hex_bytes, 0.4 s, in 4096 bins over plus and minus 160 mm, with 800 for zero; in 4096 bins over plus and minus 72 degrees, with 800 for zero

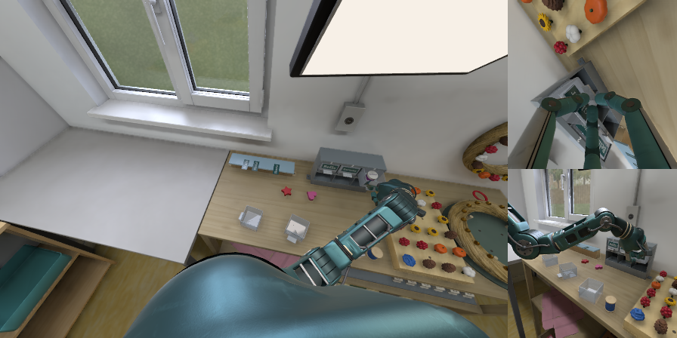R 472 593 364, 12 79 60, -93 30 -21, 11, tips 0 -14 152, 12 7 152, -12 7 152. Base. Camera 732, 0 78 62, 100 0 0

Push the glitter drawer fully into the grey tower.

7CB7EA82A80A8027F6EB7800800800800800800800800800800800800
